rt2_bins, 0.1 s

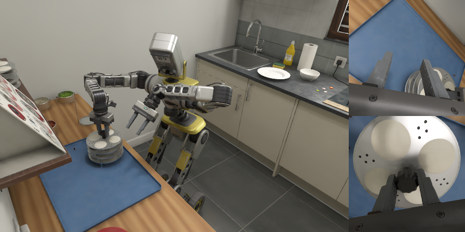R 456 -108 158, 1 0 -100, -30 95 0, 32. L 443 103 271, 74 -9 -67, 17 -94 31, 46. Base. Camera 1099 818 931, -68 -51 -52, -61 79 3

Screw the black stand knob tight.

0 128 128 128 128 128 84 202 128 128 128 128 128 128 148 128 128 128
